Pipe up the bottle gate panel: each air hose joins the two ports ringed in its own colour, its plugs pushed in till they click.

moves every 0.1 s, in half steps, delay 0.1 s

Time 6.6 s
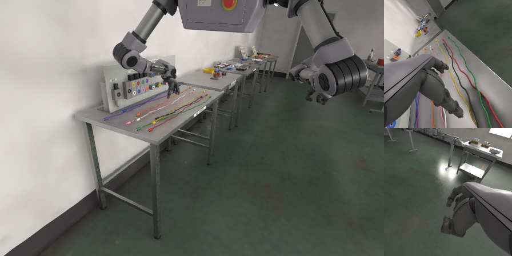C526 R654571487499591541597511479011t516528609i523565609m505544575r489540566l473538559e606523394 L473600580500600500456500410096t515512623i526395624m505394625r484394622l460398603e428530488

R504474488501510493500
R501484493500506496500
R501492497501504497500
hold
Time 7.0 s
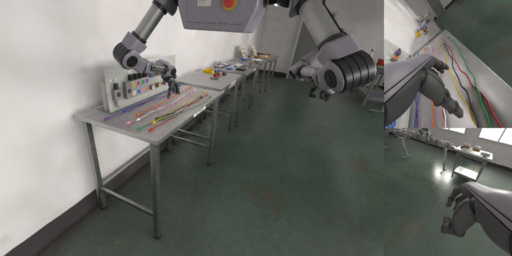C526 R655566484506590542596507472011t516528609i523565609m505544575r489540566l473538559e607520391 L473600580500600500456500410096t515512623i526395624m505394625r484394622l460398603e428530488

R500500500
hold
hold
B500499501
B498497506
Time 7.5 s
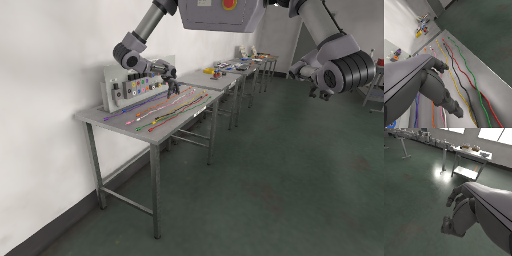C526 R655566484506590542596507472011t516528609i523565609m505544575r489540566l473538559e607520391 L473600580500600500456500410096t515512623i526395624m505394625r484394622l460398603e428530488

B496492514
B493487523
B491482532
B489477540
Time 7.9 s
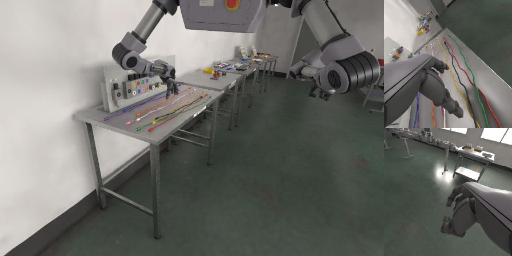C526 R656566487505590543597507476011t516528609i523565609m505544575r489540566l473538559e612520392 L471600575500600500459500409096t515512623i526395624m505394625r484394622l460398603e429530481

B487473548
R502498499 B485468556
B484465562
B483462566
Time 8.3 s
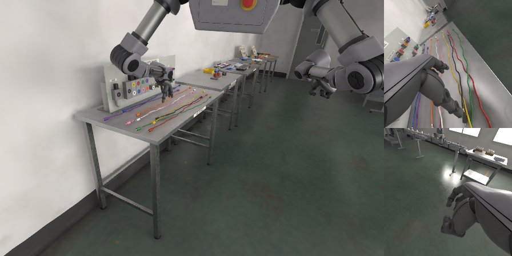C526 R660566495499590543599507489011t516528609i523565609m505544575r489540566l473538559e629520395 L464600556500600500472500404096t515512623i526395624m505394625r484394622l460398603e436530457

B482459571
B480455577
B480454580
B480454580
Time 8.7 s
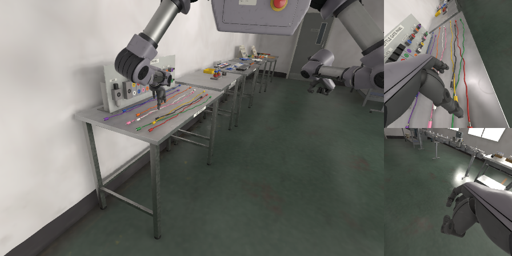C526 R664566508490590542599506511011t516528609i523565609m505544575r489540566l473538559e655520404 L459600526500600500494500400096t515512623i526395624m505394625r484394622l460398603e453530424

B479453582
B479453581
B479452583
B480453581
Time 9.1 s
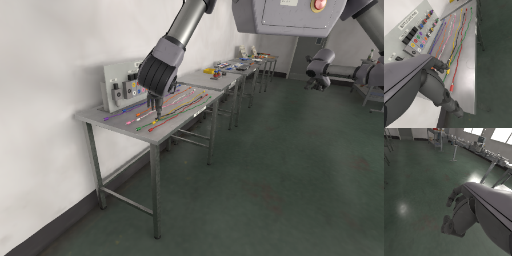C526 R665566524480590538594507535011t516528609i523565609m505544575r489540566l473538559e682520421 L462600492500600500518500402096t515512623i526395624m505394625r484394622l460398603e481530391

B481457575
B482458574
B483462567
B484464563
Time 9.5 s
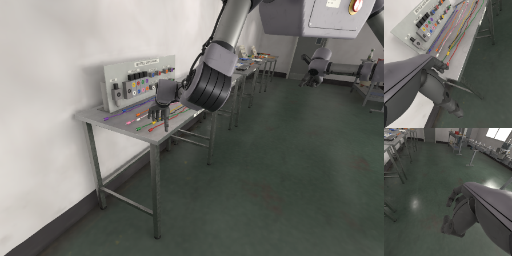C526 R662566539472590532583506555011t516528609i523565609m505544575r489540566l473538559e702520443 L472600461500600500540500408096t515512623i526395624m505394625r484394622l460398603e514530367

B485468555
B486471550
B489477541
B491481534
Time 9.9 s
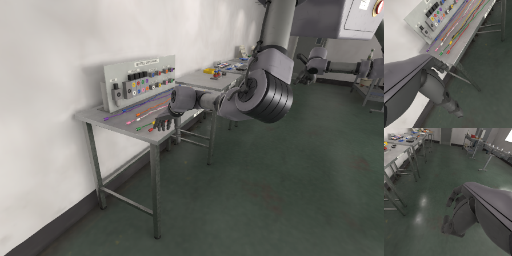C526 R658566550467590527572506569011t516528609i523565609m505544575r489540566l473538559e714520462 L485600440500600500556500417096t515512623i526395624m505394625r484394622l460398603e542530355

B493486525
B495491516
B498496508
B501499505
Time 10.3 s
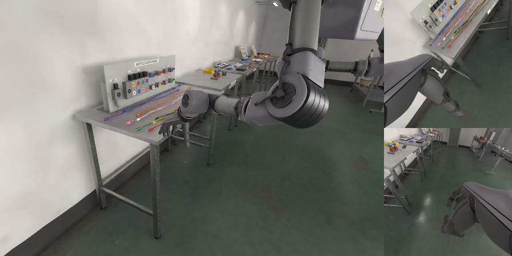C526 R655566555464590524566507575011t516528609i523565609m505544575r489540566l473538559e719520472 L491600431500600500562500422096t515512623i526395624m505394625r484394622l460398603e555530351

B505499510
B510498519
B514497528
B519496537
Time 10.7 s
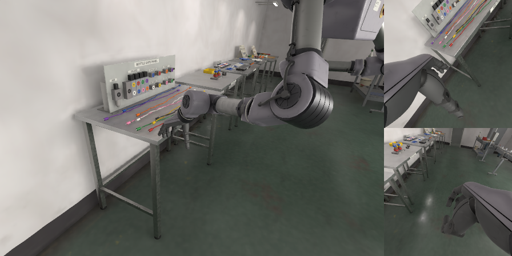C526 R650566557464590523564507577011t516528609i523565609m505544575r489540566l473538559e716520477 L490600428500600500565500424096t515512623i526395624m505394625r484394622l460398603e557530351

B522495545
B526495553
B529494559
B533494564
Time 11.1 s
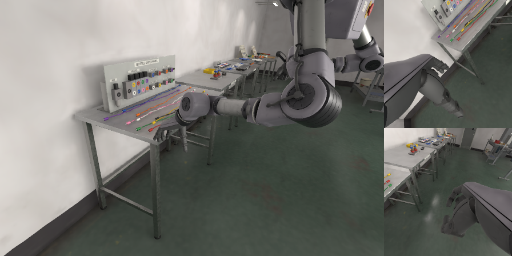C526 R629566569461590518553506584011t516528609i523565609m505544575r489540566l473538559e705520498 L487600420500600500574500433096t515512623i526395624m505394625r484394622l460398603e564530352

B535494569
B538494575
B538493577
B540493580
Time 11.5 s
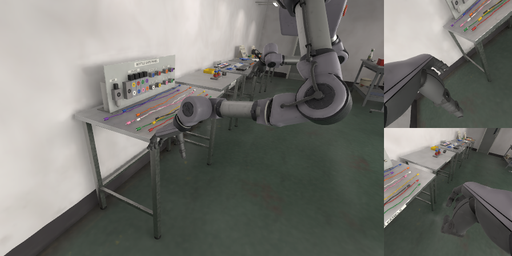C526 R592566582458590509535506594011t516528609i523565609m505544575r489540566l473538559e681520528 L484600407500600500586500450096t515512623i526395624m505394625r484394622l460398603e573530356

B541493582
B542493583
B541494581
B541494582
